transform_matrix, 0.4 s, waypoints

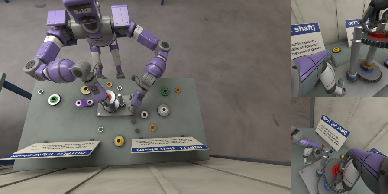R 567 32 178, -5 17 -98, 97 25 -1, 18, tips 16 23 108, 17 67 108, 6 45 61, -10 43 55. L 589 150 71, -13 -47 -87, -96 28 0, 27, tips 16 -18 106, 16 -76 107, 6 -44 74, -10 -40 66. Base. Camera 874 153 944, -33 12 -93, 19 98 6
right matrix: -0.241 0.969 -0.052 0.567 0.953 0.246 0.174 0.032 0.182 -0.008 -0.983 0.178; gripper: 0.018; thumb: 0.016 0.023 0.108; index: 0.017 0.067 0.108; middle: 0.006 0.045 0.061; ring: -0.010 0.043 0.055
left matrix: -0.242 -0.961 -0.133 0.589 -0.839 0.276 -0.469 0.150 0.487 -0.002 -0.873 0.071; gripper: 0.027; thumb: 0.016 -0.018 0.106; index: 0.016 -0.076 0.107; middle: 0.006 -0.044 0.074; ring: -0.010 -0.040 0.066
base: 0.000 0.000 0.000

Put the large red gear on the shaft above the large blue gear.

right matrix: -0.223 0.970 -0.095 0.569 0.892 0.242 0.382 0.036 0.394 0.000 -0.919 0.164; gripper: 0.003; thumb: 0.017 0.042 0.099; index: 0.021 0.049 0.097; middle: 0.006 0.045 0.063
left matrix: -0.241 -0.961 -0.134 0.590 -0.839 0.276 -0.469 0.150 0.488 -0.001 -0.873 0.071; index: 0.016 -0.075 0.108; ring: -0.010 -0.040 0.065
